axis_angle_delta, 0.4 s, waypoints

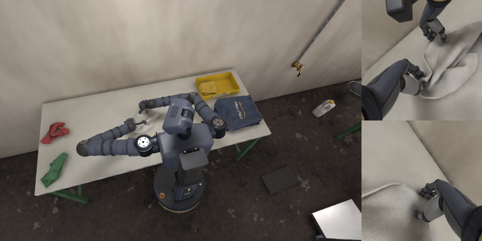R 536 184 820, 2 1 -100, 87 50 2, 45, tips 15 17 124, 21 76 126, 4 76 125, -12 77 121, -28 79 109. L 391 290 835, 0 0 -100, -100 -9 0, 2, tips 15 -41 123, 21 -58 125, 4 -59 126, -13 -53 122, -28 -55 109. Base. Camera -368 184 2170, 47 -18 -87, -28 -96 5

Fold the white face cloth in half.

right position: 0.0 0.0 -0.5; gripper: 4.4; thumb: 0.0 0.1 0.0; index: 0.0 -0.1 -0.1; middle: 0.0 0.0 0.0; ring: 0.0 0.0 0.0; little: 0.0 0.0 0.0
left gripper: 0.1; thumb: 0.2 -1.3 -0.5; index: 0.0 0.9 -0.3; middle: 0.0 0.5 -0.2; ring: 0.0 0.0 0.0
base: 0.0 0.0 0.0
